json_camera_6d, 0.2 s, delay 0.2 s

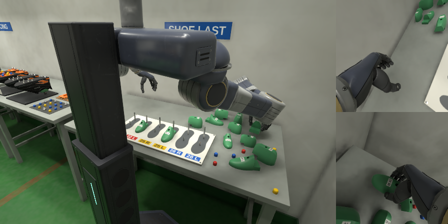R 470 70 937, 0 89 45, 79 28 -55, 47, tips 16 17 124, 21 80 125, 4 79 125, -13 77 121, -27 76 110. L -123 -142 1149, 0 90 45, -88 21 -43, 64, tips 15 -8 124, 21 -87 126, 4 -86 125, -12 -87 122, -28 -89 109. Base. Camera 545, 0 -89 -45
{"right": {"position": [0.470, 0.070, 0.937], "rotation": [0.616, -0.353, 0.704, 0.788, 0.277, -0.550], "gripper": 0.047, "thumb": [0.016, 0.017, 0.124], "index": [0.021, 0.080, 0.125], "middle": [0.004, 0.079, 0.125], "ring": [-0.013, 0.077, 0.121], "little": [-0.027, 0.076, 0.110]}, "left": {"position": [-0.123, -0.142, 1.149], "rotation": [0.479, 0.390, -0.786, -0.878, 0.214, -0.428], "gripper": 0.064, "thumb": [0.015, -0.008, 0.124], "index": [0.021, -0.087, 0.126], "middle": [0.004, -0.086, 0.125], "ring": [-0.012, -0.087, 0.122], "little": [-0.028, -0.089, 0.109]}, "base": [0.000, 0.000, 0.000]}

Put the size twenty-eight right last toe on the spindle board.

{"right": {"position": [0.430, 0.019, 0.901], "rotation": [0.291, -0.429, 0.856, 0.957, 0.130, -0.260], "gripper": 0.032, "thumb": [0.016, 0.044, 0.117], "index": [0.021, 0.062, 0.122], "middle": [0.004, 0.071, 0.124], "ring": [-0.013, 0.072, 0.120], "little": [-0.027, 0.076, 0.110]}, "left": {"position": [-0.124, -0.142, 1.149], "rotation": [0.479, 0.390, -0.786, -0.878, 0.214, -0.428], "gripper": 0.064, "thumb": [0.015, -0.007, 0.124], "index": [0.021, -0.087, 0.125], "middle": [0.004, -0.087, 0.125], "ring": [-0.012, -0.087, 0.122], "little": [-0.027, -0.090, 0.109]}, "base": [0.000, 0.000, 0.000]}
